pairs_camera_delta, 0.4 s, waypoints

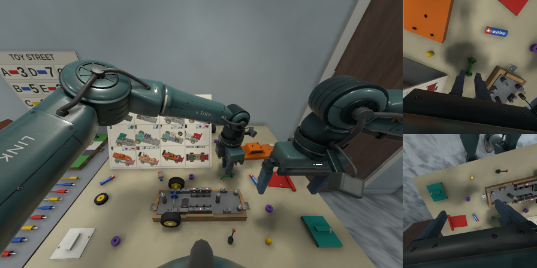R 198 124 310, 0 81 58, -100 0 0, 110. L 93 125 492, -1 82 57, 22 56 -80, 23. Base. Head 0 35. Camera 442, 0 -82 -57

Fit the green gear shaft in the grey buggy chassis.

R: position x=+0 y=+0 z=+0 | L: position x=+1 y=+31 z=+22 rotation rx=+0.1 ry=+0.8 rz=-0.1 | base forward=+0 left=+0 turn_left=+0.0 | head pan=+0.2 tilt=+0.0
